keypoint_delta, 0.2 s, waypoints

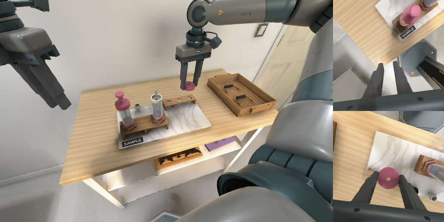R 100 323 490, 0 100 0, -90 0 -44, 53. L -280 223 255, 0 100 0, 98 0 -21, 24. Base. Camera 1391, 0 70 71, 100 0 0

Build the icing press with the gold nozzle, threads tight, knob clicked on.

R456461472489500508510500490 L500500500500500500500500500 B500500500
